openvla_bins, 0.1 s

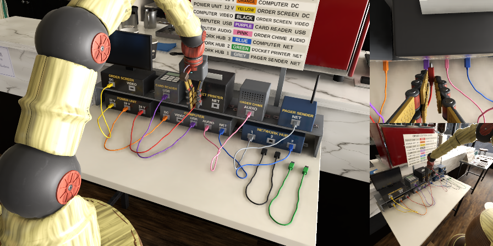R 37 -76 1195, 4 76 65, 93 21 -31, 11. Base. Camera 682, 3 -86 -51

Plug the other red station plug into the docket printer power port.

129 127 129 128 127 127 0 128 128 128
